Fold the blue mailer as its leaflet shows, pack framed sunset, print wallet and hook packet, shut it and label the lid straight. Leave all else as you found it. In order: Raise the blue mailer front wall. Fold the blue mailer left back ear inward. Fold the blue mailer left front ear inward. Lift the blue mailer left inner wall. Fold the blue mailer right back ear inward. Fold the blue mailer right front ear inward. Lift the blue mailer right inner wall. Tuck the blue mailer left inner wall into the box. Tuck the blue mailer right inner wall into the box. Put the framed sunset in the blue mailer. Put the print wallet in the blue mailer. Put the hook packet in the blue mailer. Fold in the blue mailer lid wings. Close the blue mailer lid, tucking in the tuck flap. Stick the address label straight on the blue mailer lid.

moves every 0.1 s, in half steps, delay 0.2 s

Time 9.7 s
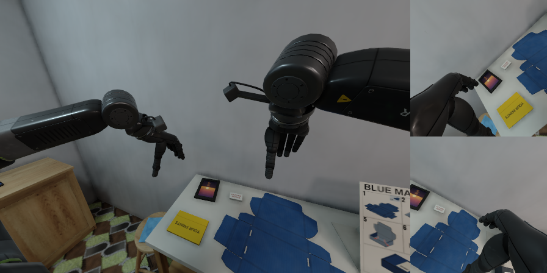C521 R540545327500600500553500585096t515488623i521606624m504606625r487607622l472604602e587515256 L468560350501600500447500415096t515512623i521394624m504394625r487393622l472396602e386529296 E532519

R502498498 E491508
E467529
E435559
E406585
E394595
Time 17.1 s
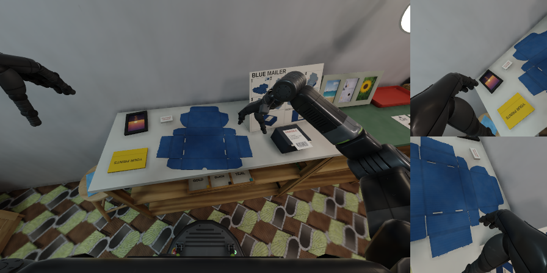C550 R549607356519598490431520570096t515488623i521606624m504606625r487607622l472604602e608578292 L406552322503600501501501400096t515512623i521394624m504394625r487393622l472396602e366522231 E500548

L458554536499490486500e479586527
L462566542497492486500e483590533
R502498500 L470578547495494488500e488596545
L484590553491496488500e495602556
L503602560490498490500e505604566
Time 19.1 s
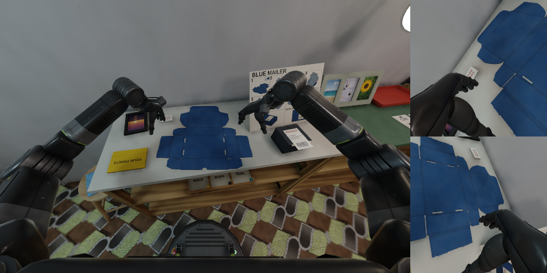C550 R550607356519598490431521570096t515488623i521606624m504606625r487607622l472604602e608578291 L444616367492598480479479405096t515512623i521394624m504394625r487393622l472396602e392581293 E500548

hold
L502498498500500500500
L498498498
hold
hold
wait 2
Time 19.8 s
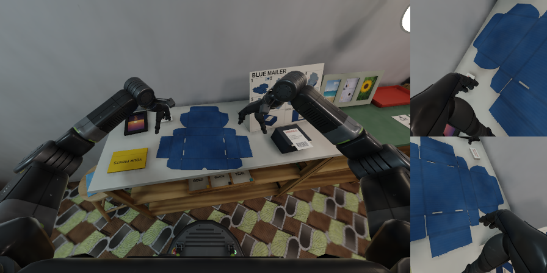C550 R550607356519598490431520570096t515488623i521606624m504606625r487607622l472604602e608578291 L449616368488598482477479405096t515512623i521394624m504394625r487393622l472396602e397581297 E500548

L500496496
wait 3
R500506506t500505501i500495501m500495500r500495500l500497502 L498502494t500495501i500505501m500505500r500505500l500503502
R501514514t500510501i500490501m500489500r500489500l500492504 L498508490t500490501i500510501m500511500r500511500l500508504
R501520520500500498500t500511501i500488501m500488500r500488500l500491504 L497512488t500489501i500512501m500512500r500512500l500509504
R501520520t500513500i500488500m500488500r500488500l501492504 L499514488t500487500i500512500m500512500r500512500l501508504
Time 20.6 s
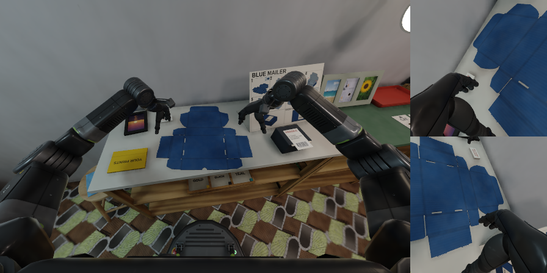C550 R550608357519598490431520570096t515491624i521602625m504603625r488603622l472603603e608578291 L449616367488598482477479405096t515509624i521398625m504397625r488396622l472397603e396581297 E500548

R501520520t500512500i500489500m500488500r500488500l501494503 L500514490t500488500i500511500m500512500r500512500l501506503
R501520520t500512500i500489500m500488500r500488500l500490502 L500514492t500488500i500511500m500512500r500512500l500510502
R501520520t500513500i500489500m500488500r500488500l500489502 L500514496t500487500i500511500m500512500r500512500l500511502
R501520518t500501500i500497500m500496500r500495500l500492500 L500516498t500499500i500503500m500504500r500505500l500508500
R501520518t500508499i500496499m500498499r500495500l500494500 L500516500t500492499i500504499m500502499r500505500l500506500
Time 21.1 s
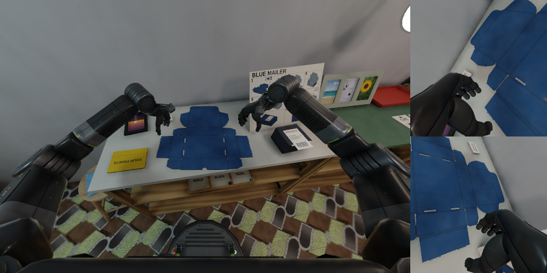C550 R550613362520597490431521570058t515510624i521583626m504583625r488583622l473587609e605579293 L449620365488598482477479405057t515490624i521417626m504417625r488417622l473413609e395583295 E500548

R501522516500502500500t499500500i500497500m500498500r500498500l500499500 L500516502t499500500i500503500m500502500r500502500l500501500
R501522516t500504500i500495500m500495500r500496500l500496500 L500514502t500496500i500505500m500505500r500504500l500504500
R501524514t500503500 L500516502t500497500
R503524512t501509499i500496500m500499500 L500514502t501490499i500505500m500502500
R500526510t502521496i500490498m500496499 L500516502t502478495i500511498m500504499
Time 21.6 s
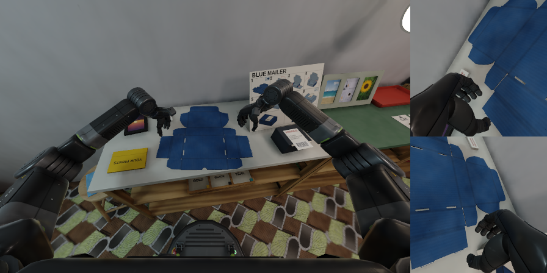C550 R550619367520597490432521570044t515517624i521576625m504576625r488576622l473579609e603581294 L449624366488598481477479405044t515483624i521424625m504424625r488424622l472421609e396585294 E500548

R500526508t500501500i500498500m500499500 L500514502t500499500i500501500m500501500
R498526506t499493501i500503500 L500516502t499508501i500496500
R500526504 L500514502
R500528504 L500514500
R502528504 L500514500
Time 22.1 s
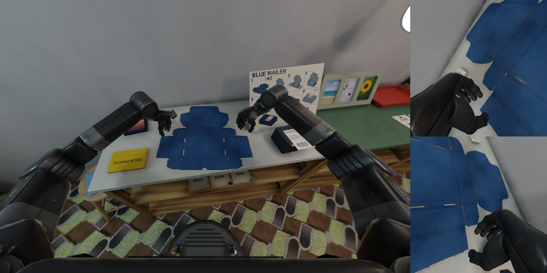C550 R550626369520597490432521570036t515522624i521573625m504574625r488575622l473577609e601584295 L449629367488598481477479405036t515478624i521427625m504426625r488425622l472423609e397586294 E500548

R500530504 L500518502
R498534500 L502528500
R496538494 L504534494
R493526488 L507526486
R491510480 L509510478
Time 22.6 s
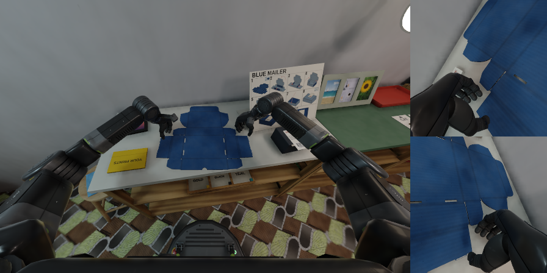C550 R550634370520597490432521570040t515519624i521574625m504574625r488575622l473577609e599587294 L449634368488598481477479405040t515481624i521426625m504426625r488425622l472423609e397588294 E500548

R498502454 L510502453
R505498434500500500500t500497500i500504501m500503500r500502500l500502500 L511498435t500503500i500496500m500496500r500497500l500497500e475502479
R499478438504502504500 L510478453500506500500t500506500i501492501m500494500r500494500l500494500
R484458453510506508500i501504501r500502500 L509460486500514498500i501492501r500495500l500495500
R460460454519512513500 L511458512500526494500i500496500m500497500
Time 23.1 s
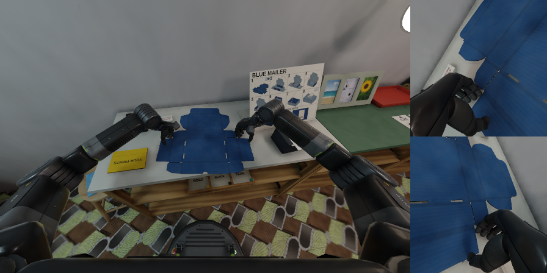C550 R550636362520598491432520570043t515518624i521575625m504576625r488576622l472578609e603589290 L452636359488598482476480405043t515482624i521424625m504424625r488423622l472421609e395591290 E500548

R441478439525516517500i500500499 L513474515500534492500i500501500
R428494425527516519500 L517486511500538492500
R428496421529518521500i500499500 L518490509502540492500
R428498421529518521500 L520492509502540492500
R428498421529518521500 L518492509502538492500
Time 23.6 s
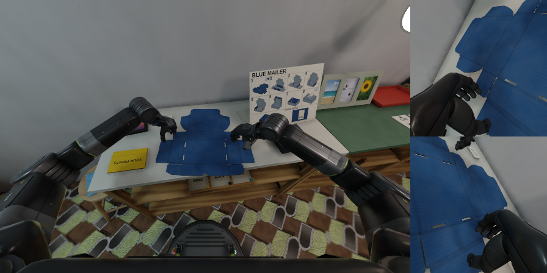C550 R538630348507600507439499579046t515517624i521577625m504577625r488577622l472579609e610592279 L455630361489598485453482413052t515487624i521419626m504420625r488419622l472417609e394588291 E500548

R426498423529516521500 L518492509502538492500
R428498425529516521500e469566443 L518492509502538492500
R428500425529516521500e457572436 L520494509500540492500
R428500423529518521500e444576424 L520494509500540492500
R431502427529518521500 L519492511502538492500
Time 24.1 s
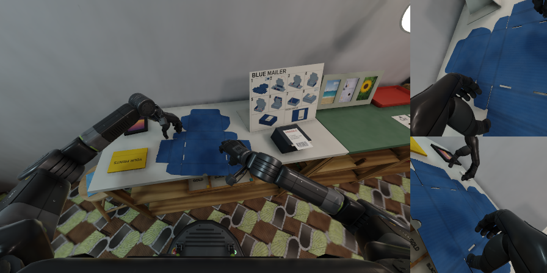C550 R521630330491595530453469583045t515516624i521577626m504577625r488577622l472579609e608606265 L460628364491599490427487433052t515487624i521420626m504420625r488419622l472417609e396587294 E500548

R439512435527516519500 L518492509502538492500
R456546452519512513500 L518494509502538492500
R477572473510506506500 L520494509502540492500
R492560490 L521492511502538492500
L521494511502538492500
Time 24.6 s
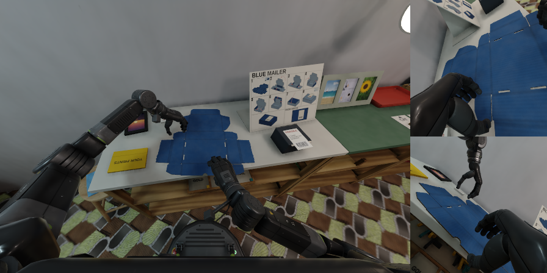C550 R507635315482585549470448580045t515516624i521577626m504577625r488577622l472579609e596622244 L464627368495600493409493460052t515487624i521420626m504420625r488419622l472417609e402586299 E500548

L519496511502538492500
R502498500 L517500511502538492500
L514518507500532494500
L512540505500524496500
L508548504
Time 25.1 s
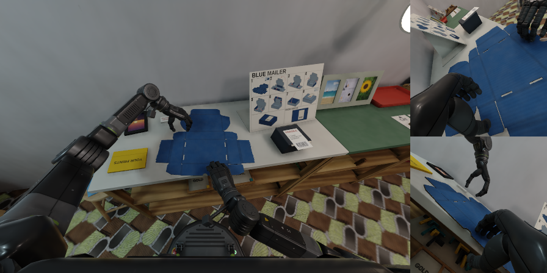C550 R506641315482585550470447580045t515516624i521577626m504577625r488577622l472579609e594623239 L469627371500600495400500491052t515487624i521420626m504420625r488419622l472417609e411585304 E500548

L504542502
L500536500
L498536498
L500522498
L498518498
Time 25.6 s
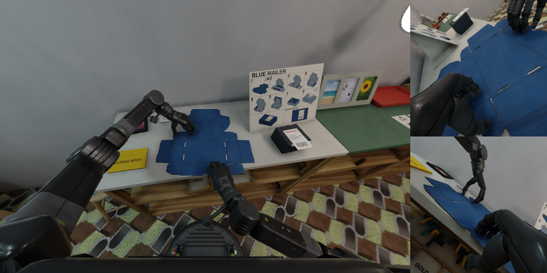C550 R506641315482585550470447580045t515516624i521577626m504577625r488577622l472579609e594623239 L470637372501600495400501499052t515487624i521420626m504420625r488419622l472417609e418587306 E500548

Lt500499501
Lm500498501
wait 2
Lt500499501m499498502
R498500504
R498500506 Lm499497502
Lt501498500
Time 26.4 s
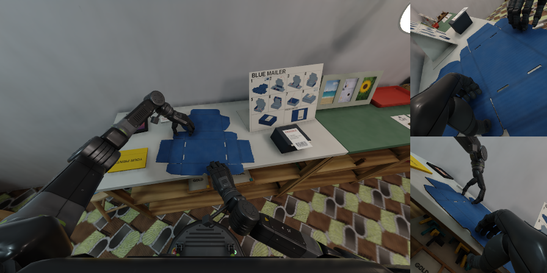C550 R506641315482585550470447579045t515516624i521577626m504577625r488577622l472579609e594623240 L470637372500600496400500499052t515487625i521420626m504421625r488419622l472417609e418587307 E500548

L496520498498500500500
Lm499496501
hold
R498500508e501500512 Lm500496501
R497500520 Lt501498499m500495501
R497498530500502500500
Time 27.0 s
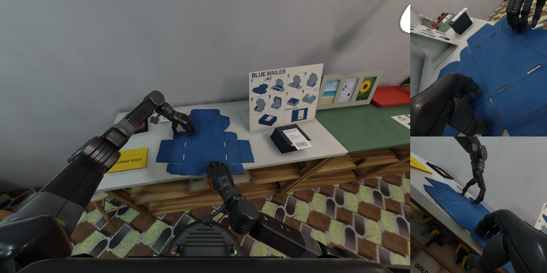C550 R506641315482585550470447579045t515516624i521577626m504577625r488577622l472579609e594623240 L470637372501600496400501500052t515487625i521420626m504421625r488419622l472417609e418587307 E500548

R496496534
R497488528
R499478520
R500470510498500500500 Lt501498501i499500500
R500468506
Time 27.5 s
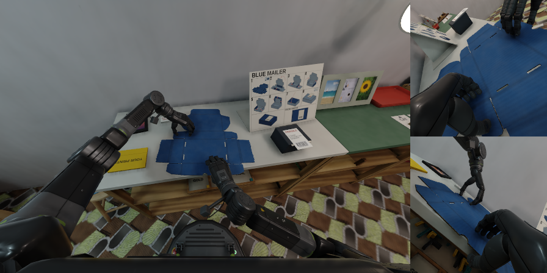C550 R505640321482585550471447580045t515516624i521577626m504577625r488577622l472579609e592624245 L470637372501600496400501499052t515487624i521420626m504420625r488419622l472417609e418587307 E500548

R500466508 Lm499495503
R498468508t501502500
R499454512498504498500e489500533
R501430520496510498500e474502551
R501408532496514498500 Lm500494502
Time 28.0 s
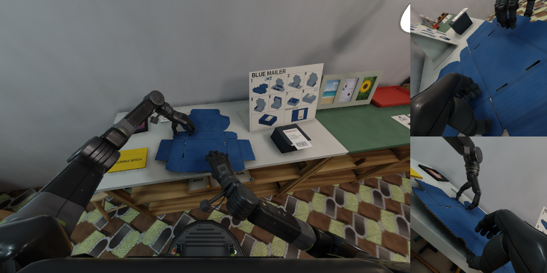C550 R505632323483585549471448580047t515515624i521577626m504577625r488577622l472579609e591624249 L470637372501600496400501499052t515487625i520420626m504421625r488419622l472417609e418587307 E500548

R502402542494514498500t500503500
R502406554492514498500t500504500 Lt501497500
R503410564488516499500 Lm500493502
R503418572486516497500e431470609
R506426580486516497500t501504500e441456611
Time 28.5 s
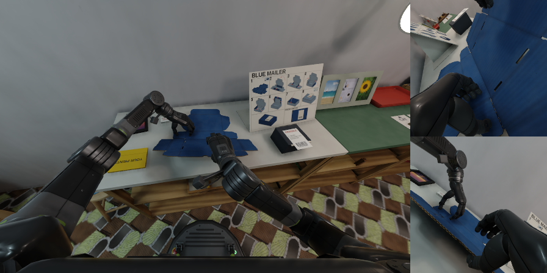C550 R505611332489588547480452585046t515516624i521577626m504577625r488577622l472579609e581624265 L470637372501600496400501499052t515487624i520420626m504420625r488419622l472417609e418587307 E500548

R506434586486516499500e469434614 Lm500493501
R506442592484516499500e491416611 Lt500498500
R508452598486512499500e506406598
R509462602486508499500e507416576 Lt500499500
R506474582490504500500t501503500e502442548
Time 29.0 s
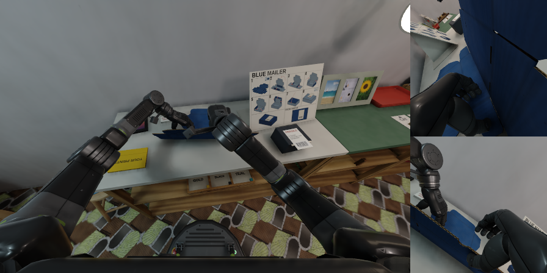C550 R506595351497593536490464593045t515517624i521577626m504577625r488577622l472579609e569612291 L470637372501600496400501499051t516485624i520420626m504419625r488419622l472417609e418587306 E500548

R502484546 Lt499500500
R500502492502500500500 Lm499495502
R499514442508498500500
R498528410512496501500 Lt498501501
R495540402514492501500t500501500e525560439
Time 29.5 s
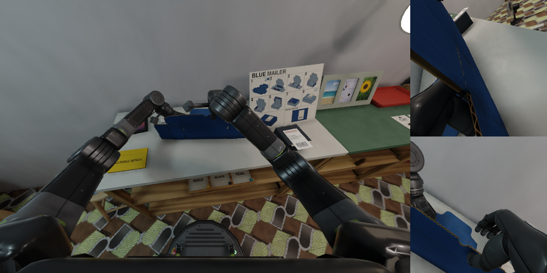C550 R506592361498595531492468595044t515518625i521577626m504577625r488577622l472579609e569600301 L470637372501600496400501499051t516486624i520420626m504419625r488419622l472417609e418587306 E500548

R494550406514486501500
R494558410514484501500t499500500 Lt498501500m500494502
R496568416514484501500
R497576426514484503500t500499500
R495584436512484503500 Lt498501500
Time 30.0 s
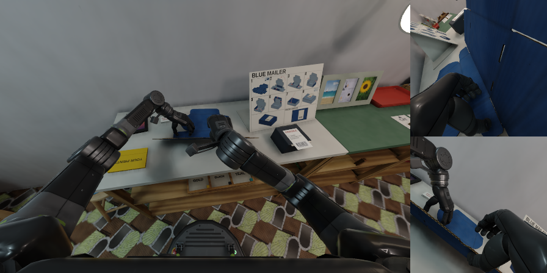C550 R506602339493590542485457589043t515518625i521577626m504577625r488577622l472579609e576612287 L470637372501600496400501499051t516486625i520420626m504420625r488419622l472417609e418587307 E500548

R495590444510484502500t500499500e560518413 Lm501494502
R498594454506486502500t500499500e557508423
R498598466504486502500e551500432 Lt498501500
R499590468502488502500 L500496494t498507500i501495500m501488502r500494500l500494500
R498570464502492500500 L502452490t497514500i501490500m501481501r500490500l500491499e480480503
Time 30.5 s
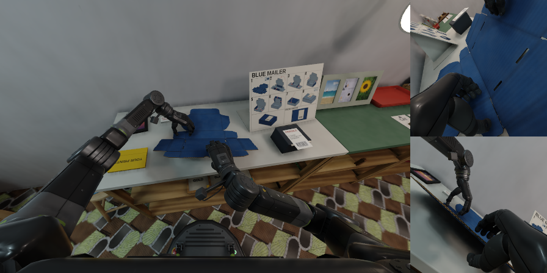C550 R505623325485586549475449582045t515517625i521577626m504577625r488577622l472579609e591619266 L470637372501600496400501499051t516486625i520420626m504420625r488419622l472417609e418587307 E500548

R498554462 L517426471t499512500m501480500r500491500
R498548466502500500500 L537432440500502500500t501505500m500495499l500496499
R499540474 L550476414t502499500m499506499
R499524486 L550516414
L537530438m500505500
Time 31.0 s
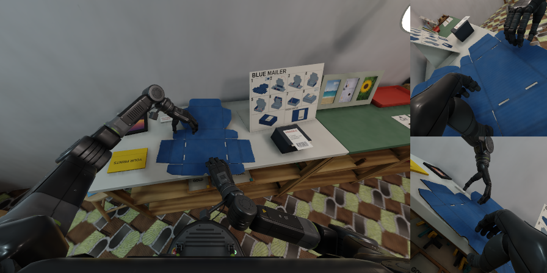C550 R505639317483585550471447580045t515517625i521577626m504577625r488577622l472579609e597620253 L475626364500600495400500500077t514498625i521410626m505402626r487409622l472408608e413585305 E500548

L519522469m500502500
hold
hold
L500500500500502500500
hold
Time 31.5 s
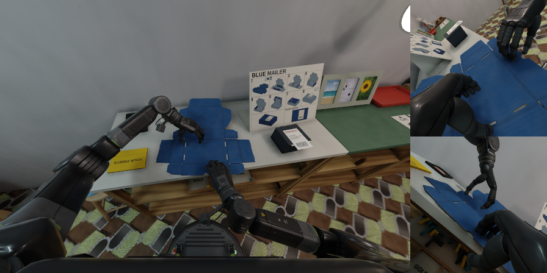C550 R505641316483585550471447580045t515517625i521577626m504577625r488577622l472579609e597620250 L482630354500600495400500500072t515497625i521410626m504409626r487409622l472407608e410591300 E500548

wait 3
L500498500
R500498498
L500500500
L500500500
hold
hold
L502512500500498500500
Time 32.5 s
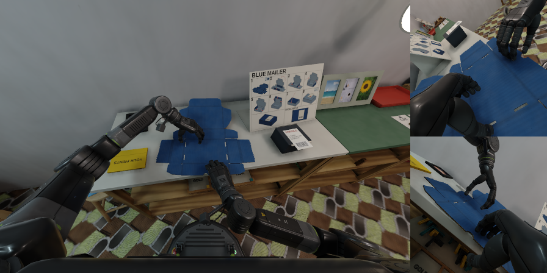C550 R505641316483585550471447580045t515517625i521577626m504577625r488577622l472579609e597620251 L482631355500600495400500501072t515497625i521410626m504409626r487409622l472407608e410591301 E500548

L504526500
R502498510 L504536498
R505498520 L502536498
R507496528500498500500 L500536498
R505494526 L500534500
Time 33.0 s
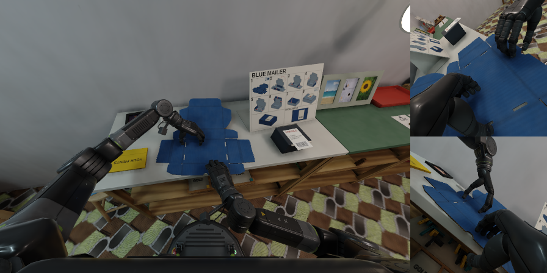C550 R505641317483585550471447580045t515517625i521577626m504577625r488577622l472579609e597620251 L482636355500600495400500500072t515497625i521410626m504409626r487409622l472407608e411593300 E500548

R503486518 L498536498
R503478514e503494520 Lt500498500
R501462516498504500500e495496528 Lm499497501
R501450522496510498500 Lt500496500m499496502
R502444534492520498500
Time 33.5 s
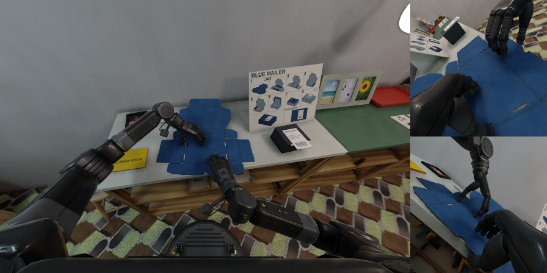C550 R506638322483585550471447580046t515516625i521577626m504577625r488577622l472579609e597619256 L483637356501600497400501500074t515500624i521410626m505412624r487409622l472407608e412594301 E500548

R502448542490526498500t499505499 Lt500495500m499495502
R502456552484530497500t500508499
R505464560476532497500t500511499 Lt499494501i499501500m499495503
R505478568472532497500t501512499e425500572 L494534498m499495503
R505492570470528499500t502513499 Lm500495503
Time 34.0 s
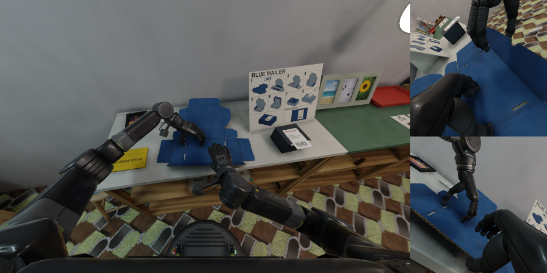C550 R507627330493589544485455588052t514510624i521577626m504577625r488577622l472579609e588621265 L483637356501600497400501500073t516498624i521409626m504411624r487409622l472407608e412594301 E500548

R505508570472518499500t503514499 Lt499494501m500494502
R503520562474508499500t503514499 Li501500500
R502518544482504501500 Lm501494502
R501508518494502500500t503511499
R499490486510500500500t503510500 Lt498495500
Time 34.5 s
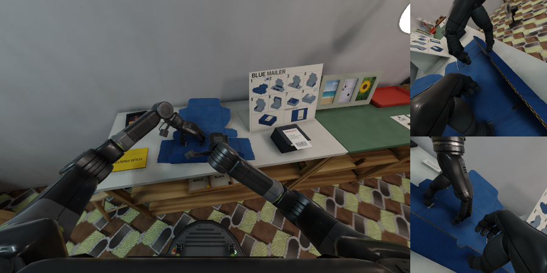C550 R508628343501597523499477597046t514516624i521577626m504577625r488577622l472579609e574620278 L483637356501600497400501500072t516497625i521410626m503410625r487409622l472407608e412594301 E500548

R498480458524498499500t503510500
R498484446528490501500t503507500 Lt497495500m500494502
R496494446526480501500t502504500e552506454
R496508450524474501500t502501500e564500451
R494516454522474503500t501499500e564496449
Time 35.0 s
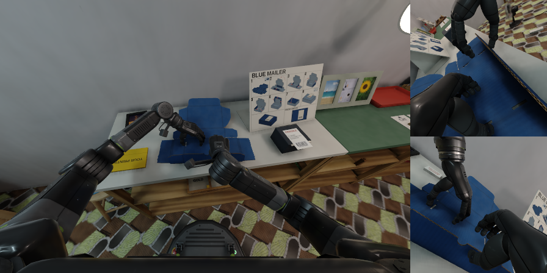C550 R508625336499594534496466594038t516524624i521577626m504577625r488577622l472579609e576621274 L483637356501600497400501499072t516497624i521410626m504410625r487409622l472407608e412594301 E500548

R497516470514482501500t500497500 Lt497495501
R498508490506492502500t499495500 Lt496495501
R500502502t498494500
Lt496495500
Lt497498500m500496501
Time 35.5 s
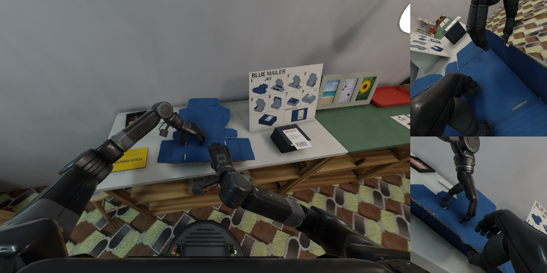C550 R507627329492588546483453587042t517520624i521577626m504577625r488577622l472579609e587621266 L483637356501600497400501499072t516497625i521410626m504410625r487409622l472407608e412594301 E500548

Lt499495500i500502500m500501500
Lt499491500i500505500m500502500
R500502506
Lt499492500i500502500
R500502506 Lt499493500i500501500m500500501
L494534496496500500500t499494500i499500500
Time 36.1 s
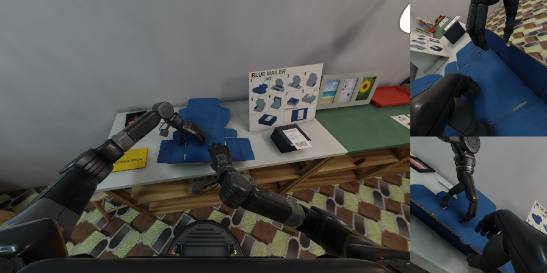C550 R507627329492589546483454587045t515517624i521577626m504577625r488577622l472579609e587621265 L483637356501600497400501499071t516498624i521412625m504411624r487409622l472407608e412594301 E500548

Lt499495501i500499500
Lt499496501
R502476504 Lt500497501m500499501
R506434506
R514418509498492498500 Li500498500
R523442513492478494500
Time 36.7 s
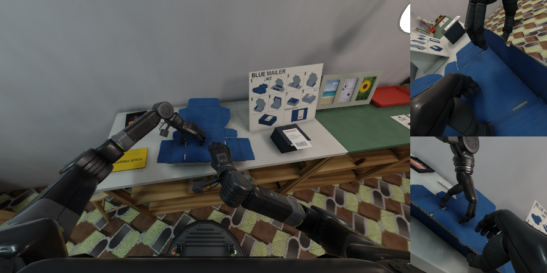C550 R507625329492589546483454587045t515517624i521577626m504577625r488577622l472579609e587621266 L483637356501600497400501499071t516498624i521412625m504411624r487409622l472407608e412594301 E500548

R531478517488466491500 Lt499498500
R537496518485462489500
R541502518485462489500e588426508
R543506518486462491500e584422504
R543506520486460491500e578422500
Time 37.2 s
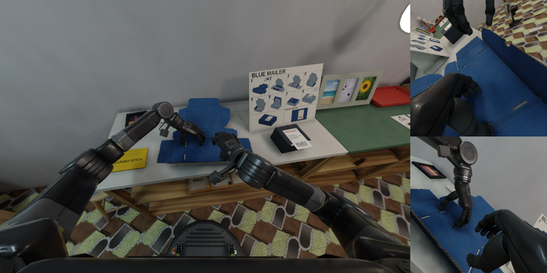C550 R513615332489592537462462584045t515517624i521577626m504577625r488577622l472579609e597612273 L483637356501600496400501499072t516498624i521412625m504411624r487409622l472407608e412594301 E500548

R541508520486460491500e564428497
R541506520486460491500
R541508520484460491500
R541510520484460491500
R541508520486462491500
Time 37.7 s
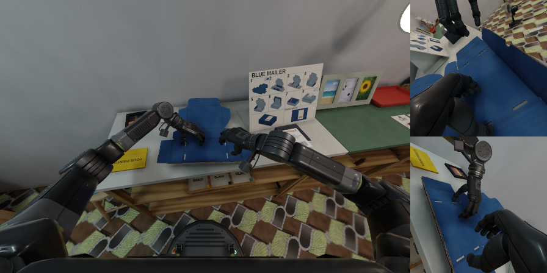C550 R523617335487597522433475570045t515517624i521577626m504577625r488577622l472579609e614594274 L483637356501600496400501499072t516498624i521412625m504411624r487409622l472407608e411594300 E500548

R541508518486462491500
R541506518485460489500 L494534496
R539508518485460489500
R537508520486460491500
R537508520486460491500
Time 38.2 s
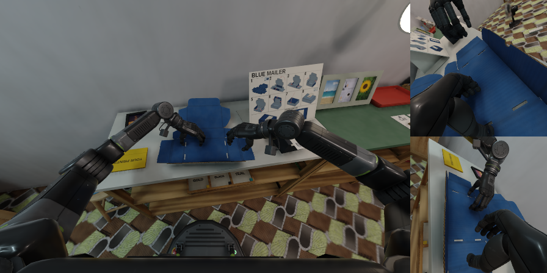C550 R534618339492599507412489546045t515517624i521577626m504577625r488577622l472579609e618582277 L483637356501600496400501499072t516498624i521412625m504411624r487409622l472407608e411594300 E500548

R537508518486460491500
R531504515488468491500
hold
R502500504498494498500
R498502502
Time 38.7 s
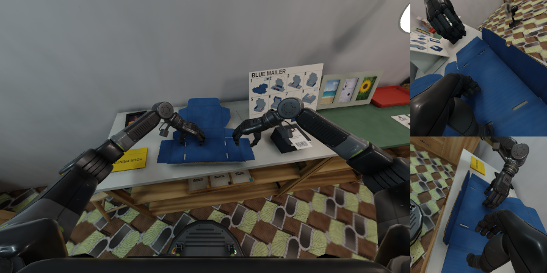C550 R543620343499600495402500519045t515517624i521577626m504577625r488577622l472579609e615580283 L483637356501600496400501499072t516498624i521412625m504411624r487409622l472407608e411594300 E500548

hold
hold
Rt515506501i500510500m500504501r500501500
Rt541528493i502534494m500520503r499512501l499504499
Rt552549477i504552483m500544498r498534498l495515496
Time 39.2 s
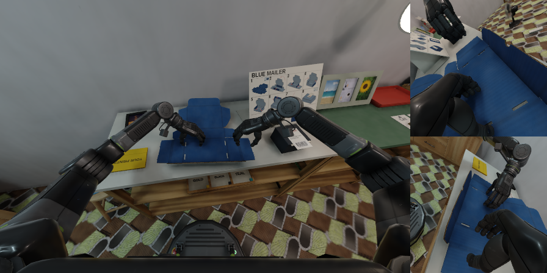C550 R543620343499600495402500518045t516517624i521577626m504577625r488577622l472579609e614580284 L483637356501600496400501499072t516498624i521412625m504411624r487409622l472407608e411594300 E500548

Rt535564461i504549476m500559485r496552487l490532487
Rt497564455i503528482m500547480r496551476l490533483
Rt485541469i501511490l494522485
Rt487518486i501507493m500510491l498510491
Rt495505496i501505494m500508492r500505495l499506494
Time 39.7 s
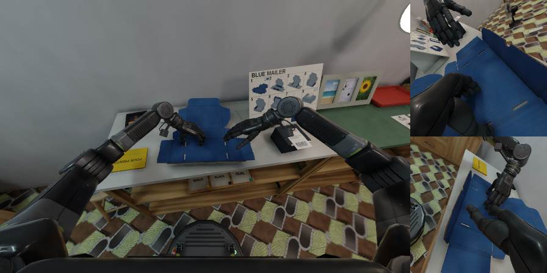C550 R543620343499600495402500518031t566594581i526638603m504643612r483637606l462614595e614580284 L483637356501600496400501499072t516498624i521412625m504411624r487409622l472407608e411594300 E500548

R498506502t498502499l499505495
R490534502t498501500
R480568503t499500501
R474588503
R476590503
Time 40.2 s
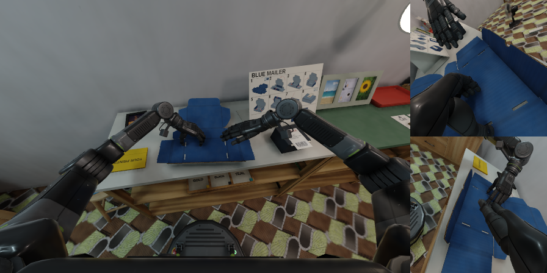C550 R542624343499600495402500518028t556604573i527643597m504653602r483645597l460623586e614581284 L483637356501600496400501499072t516498624i521412625m504411624r487409622l472407608e411594300 E500548

R482578503t501500500
R492566502 L494526496
R498556504t499500500 L492490496t499502501i500494501m500495502r500496500l500497499
R500552502t497501500 L488446499t499509501i500491501m500488502r500491500l500492496e482474509
R498536500m500499502r500501499 L470414507502494502500t500514499i500486499m501488500r500486500l501492496
